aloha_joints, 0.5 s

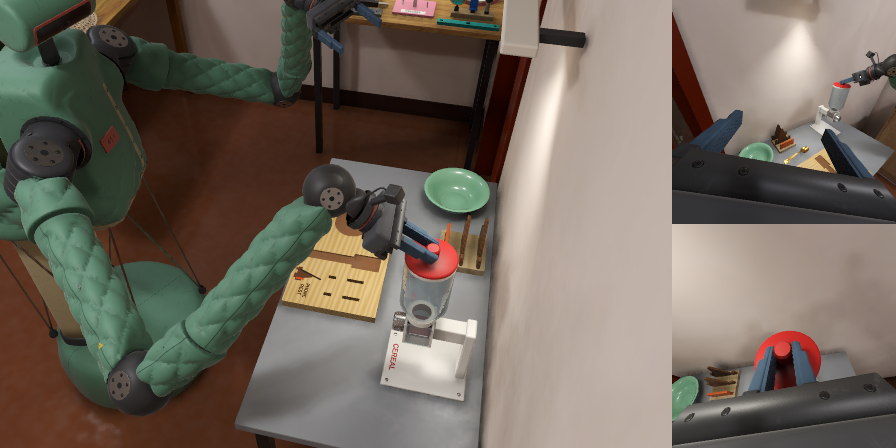R joints 63 54 -27 101 -136 83 31, 896 -513 1167, 84 -12 -53, -14 -99 0, 23. L joints 59 23 -20 121 -127 76 4, 761 75 1246, 71 -68 -17, -71 -68 -20, 110. Torso joints 524. Base. Camera 759 -1218 1958, -3 69 -72, 100 4 0
[1.036, 0.406, -0.345, 2.114, -2.211, 1.321, 0.076, 1.00, 1.102, 0.943, -0.476, 1.762, -2.373, 1.444, 0.534, 0.21, 0.524, 0.000, 0.000, 0.000]

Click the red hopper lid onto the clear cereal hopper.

[1.041, 0.407, -0.343, 2.117, -2.210, 1.326, 0.080, 1.00, 1.127, 0.935, -0.488, 1.749, -2.355, 1.490, 0.522, 0.34, 0.523, 0.000, 0.000, 0.000]
